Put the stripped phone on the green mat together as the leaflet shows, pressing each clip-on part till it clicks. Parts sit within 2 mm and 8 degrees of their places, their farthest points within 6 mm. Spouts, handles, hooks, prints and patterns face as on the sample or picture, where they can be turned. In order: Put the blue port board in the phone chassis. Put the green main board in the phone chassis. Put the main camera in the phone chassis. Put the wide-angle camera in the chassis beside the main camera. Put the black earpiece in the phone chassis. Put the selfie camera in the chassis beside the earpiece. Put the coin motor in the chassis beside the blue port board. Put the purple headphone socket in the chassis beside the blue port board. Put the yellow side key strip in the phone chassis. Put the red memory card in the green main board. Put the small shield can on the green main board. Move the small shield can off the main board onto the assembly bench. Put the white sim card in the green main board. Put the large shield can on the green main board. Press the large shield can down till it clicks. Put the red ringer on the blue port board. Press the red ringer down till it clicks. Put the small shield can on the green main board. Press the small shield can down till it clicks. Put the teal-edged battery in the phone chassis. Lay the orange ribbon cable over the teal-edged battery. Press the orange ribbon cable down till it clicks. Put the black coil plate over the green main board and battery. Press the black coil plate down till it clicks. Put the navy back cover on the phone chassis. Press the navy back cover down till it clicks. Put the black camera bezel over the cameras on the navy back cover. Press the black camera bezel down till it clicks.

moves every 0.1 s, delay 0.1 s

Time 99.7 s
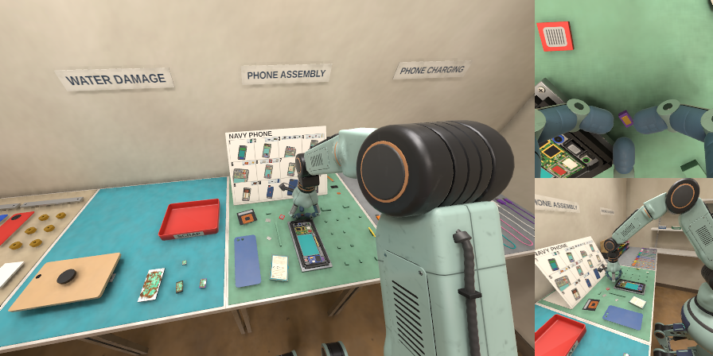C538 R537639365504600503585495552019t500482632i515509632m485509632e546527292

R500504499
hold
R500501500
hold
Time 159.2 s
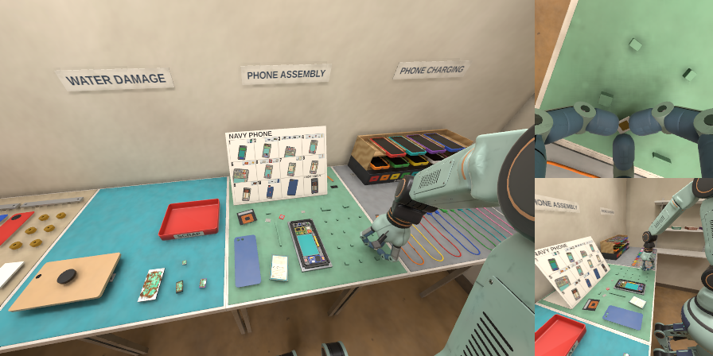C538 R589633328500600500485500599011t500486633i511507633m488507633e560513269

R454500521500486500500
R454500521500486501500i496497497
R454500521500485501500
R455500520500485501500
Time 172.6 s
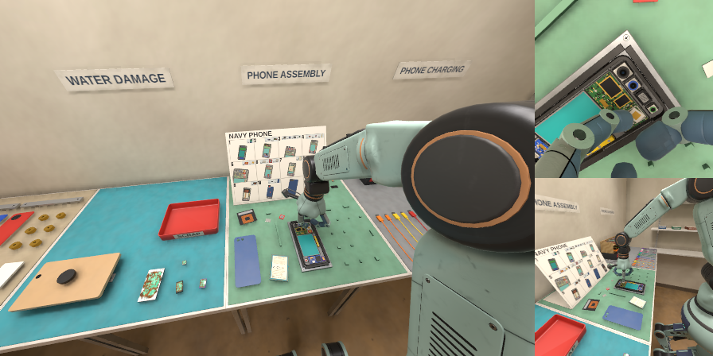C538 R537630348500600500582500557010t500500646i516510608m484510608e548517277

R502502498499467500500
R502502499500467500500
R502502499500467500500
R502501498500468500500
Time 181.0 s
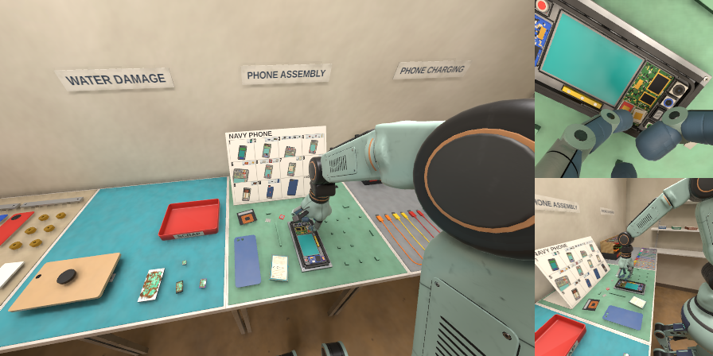C538 R541630345500600500485500599010t500500647i516510608m484510608e549516275

R500499500
R500498501
R500498500
R500499500
hold
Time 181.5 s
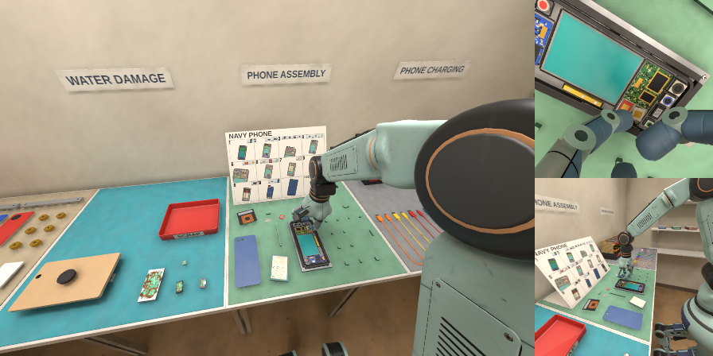C538 R541629345500600500485500599010t500500647i516510608m484510608e549516275

hold
Rt500499500i500500501m500500501
Rt500488504i503502511m497502511
Rt500461508i518510531m483510531
Rt500438504i540523537m460523537
Rt500434496i549528526m451528526
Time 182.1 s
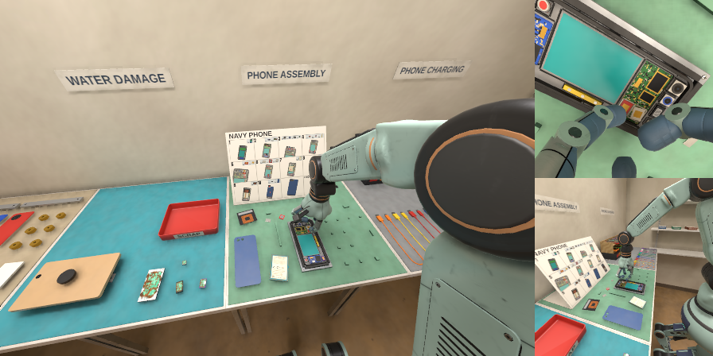C538 R541629345500600500485500599038t500476654i525514630m475514630e549516275

Rt500454492i535520510m465520510
Ri520511499m480511499
Rt500492497
Ri504502499m496502499
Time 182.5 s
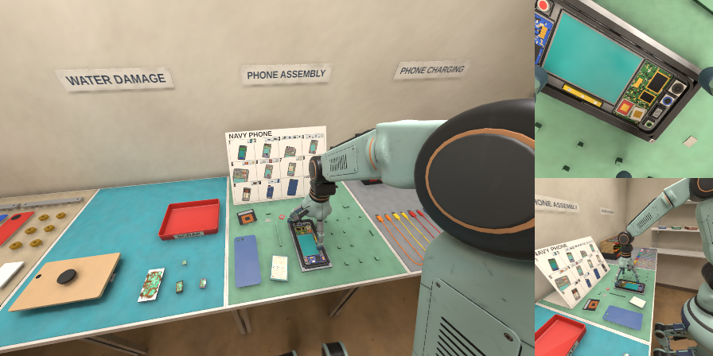C538 R541629345500600500485500599141t500420648i567539648m433539648e549516275

R500500502
R498500513
R496500526501500500500
R494500539502500500500
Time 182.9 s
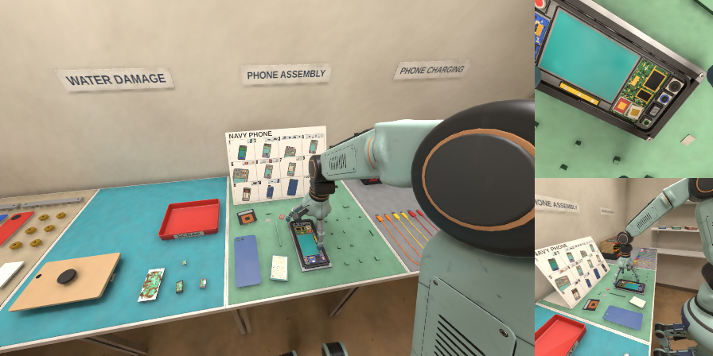C538 R540629348500600500485500599142t500418647i571541647m429541647e549517277

R493500547502500500500
R494500542502500500500
R495500533
R497500517
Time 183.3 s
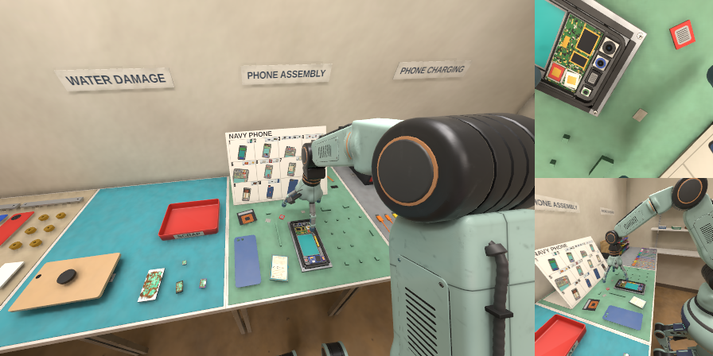C538 R538629367500600502485498599142t500418647i571541647m429541647e547526291

hold
hold
hold
R500500500501499501500
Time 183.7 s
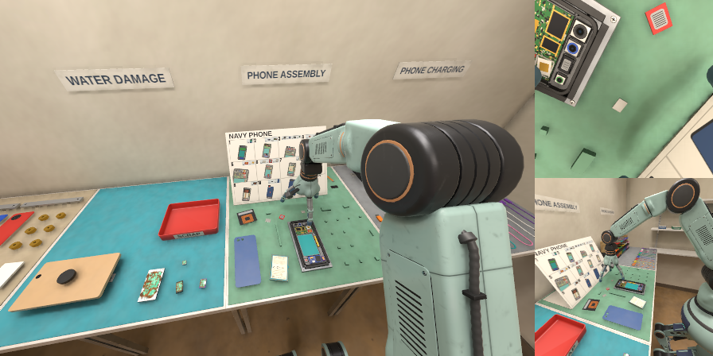C538 R537629370500600503485497599142t500418647i571541647m429541647e547527292

R500501500
R501502499501500500500
R501503499501500500500
R500504500
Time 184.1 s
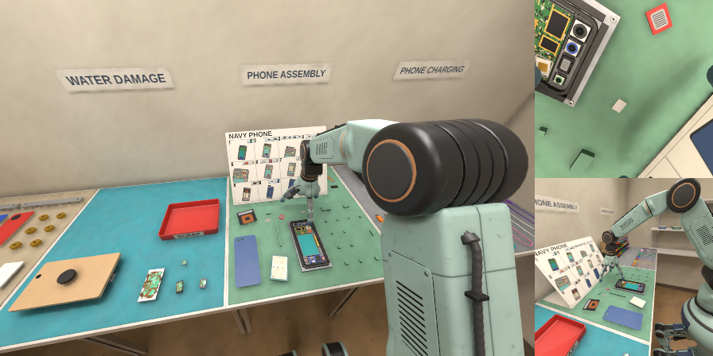C538 R537630370499600504484496599142t500418647i571541647m429541647e547526291

R500505500
R500506500
R500505500
R500505500
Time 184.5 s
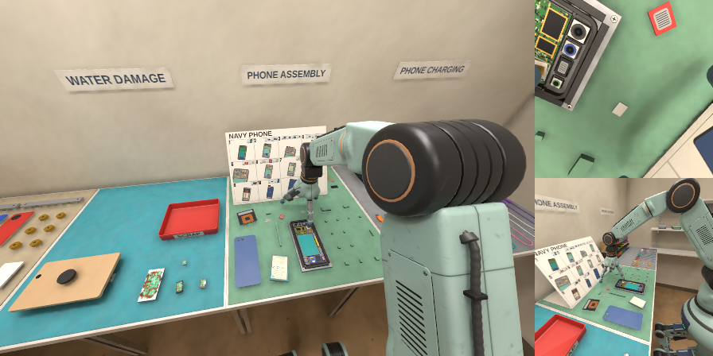C538 R537632370499600504484495599142t500418647i571541647m429541647e547527292

R500504500
hold
R500501500
hold
hold
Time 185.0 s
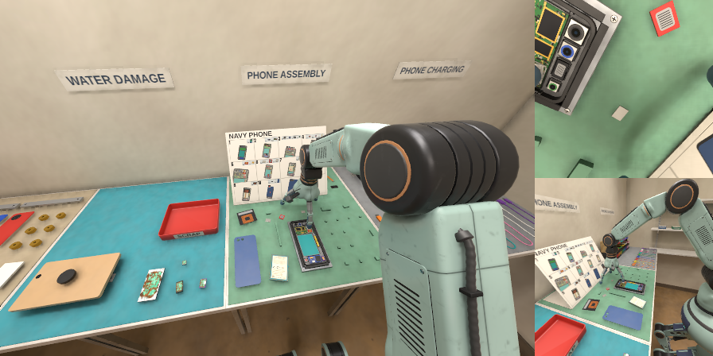C538 R537633370499600504484496599142t500418647i571541647m429541647e547527292

hold
R503501500500505500500
R507501501500510500500
R509500500500512500500
R509500500501512500500
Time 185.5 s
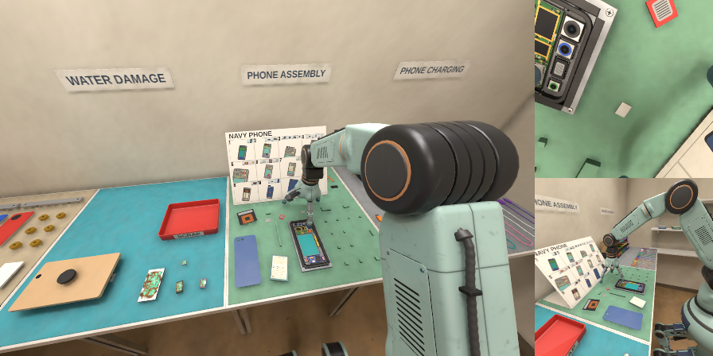C538 R539633370499600504496496600142t500418647i571541647m429541647e548527292

R506501500501508500500
hold
hold
R500500500500501500500
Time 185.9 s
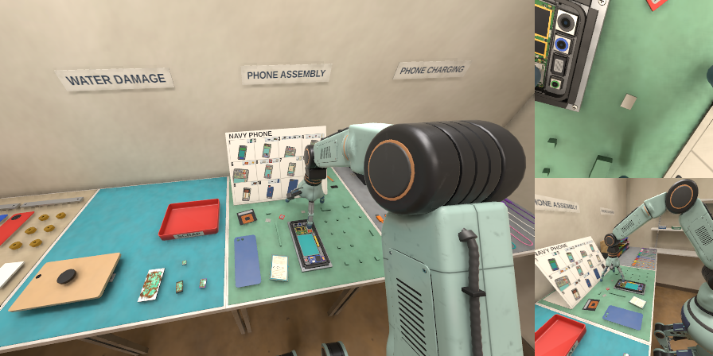C538 R541633370500600504503496600142t500418647i571541647m429541647e548527292

R503500500500504500500
R506501500501508500500
R508501499501511500500
R508501499500511500500t500501500
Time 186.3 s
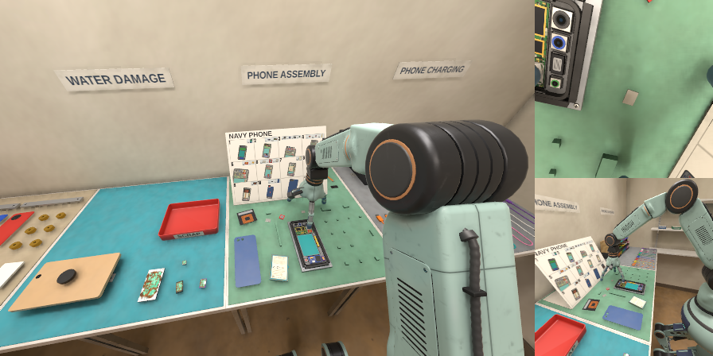C538 R543634370500600505511496599142t500417647i571541647m429541647e549527292

R505501499500507500500
hold
hold
hold
R501500500501502500500
